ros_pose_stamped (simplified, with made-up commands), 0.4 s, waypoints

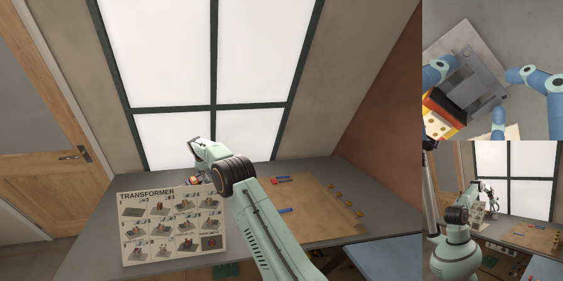R 677 145 92, 10 -22 -97, -67 -74 10, 70, tips 0 -54 146, 21 13 143, -38 32 146. Base. Camera 57 199 734, 84 -11 -53, -13 -99 0
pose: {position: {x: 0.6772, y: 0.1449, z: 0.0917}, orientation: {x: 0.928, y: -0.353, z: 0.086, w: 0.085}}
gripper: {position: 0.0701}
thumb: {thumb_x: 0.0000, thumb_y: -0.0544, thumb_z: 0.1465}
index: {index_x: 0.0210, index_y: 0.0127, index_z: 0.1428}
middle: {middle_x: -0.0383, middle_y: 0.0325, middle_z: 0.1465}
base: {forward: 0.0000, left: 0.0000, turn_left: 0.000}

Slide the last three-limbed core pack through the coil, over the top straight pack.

pose: {position: {x: 0.6729, y: 0.1536, z: 0.0913}, orientation: {x: 0.928, y: -0.353, z: 0.086, w: 0.085}}
gripper: {position: 0.0547}
thumb: {thumb_x: 0.0000, thumb_y: -0.0385, thumb_z: 0.1454}
index: {index_x: 0.0207, index_y: 0.0126, index_z: 0.1427}
middle: {middle_x: -0.0234, middle_y: 0.0131, middle_z: 0.1425}
base: {forward: 0.0000, left: -0.0003, turn_left: 0.000}
